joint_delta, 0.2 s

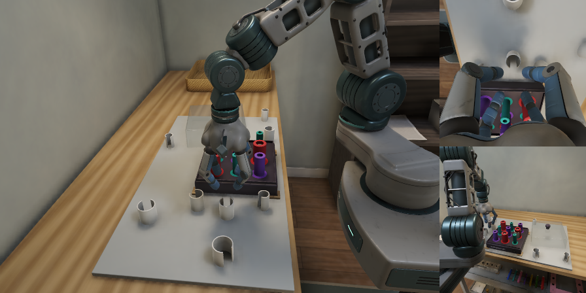R joints 72 -93 16 114 1 50 64, 440 -34 113, 0 -1 -100, 73 -68 1, 54, tips 0 -36 157, 37 0 158, 0 36 157, -37 0 158. Torso joints 578. Base. Camera 370 536 552, 12 -84 -52, -99 -12 -4

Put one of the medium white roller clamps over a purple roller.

R473491536503496461516499t500500500i500500500m500500500r499500500
